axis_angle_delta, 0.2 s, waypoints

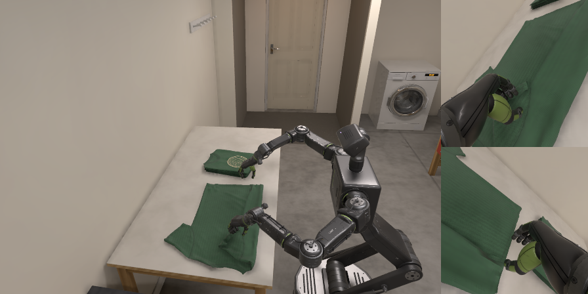R 583 -244 95, 0 0 -100, 100 -2 0, 50, tips 15 14 124, 21 79 126, 4 79 125, -13 80 122, -28 82 109. L 576 196 54, 3 -3 -100, -85 53 -4, 29, tips 15 -26 124, 21 -70 125, 4 -71 125, -12 -72 122, -27 -74 109. Base. Camera 401 1320 1201, 19 -85 -49, -98 -18 -6

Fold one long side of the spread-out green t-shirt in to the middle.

right position: 0.0 0.0 0.0; gripper: 5.0; thumb: 0.0 0.0 0.0; index: 0.0 -0.1 0.0; ring: 0.0 0.0 0.0; little: 0.0 0.0 0.0
left position: -0.1 0.0 -1.7; rotation: 0.01 -0.47 -0.88 0.7; gripper: 3.3; thumb: 0.0 0.3 0.0; index: 0.0 -0.2 0.1; middle: 0.0 0.0 0.0; ring: 0.0 0.0 0.0; little: 0.0 0.0 0.0
